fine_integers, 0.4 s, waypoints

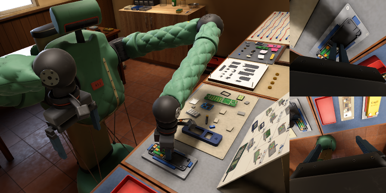R 529 -438 260, 0 0 -100, 0 -100 0, 110. L 646 -196 28, -1 -1 -100, 46 -89 0, 10. Camera 954 -671 659, -53 65 -54, 81 57 -11
52872,-43831,25977,-31394,-21,34,11000,64585,-19579,2809,30517,7360,-245,957

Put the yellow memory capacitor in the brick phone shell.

52905,-43861,25950,-31392,102,33,11000,64587,-19597,2770,30515,7362,-248,2455
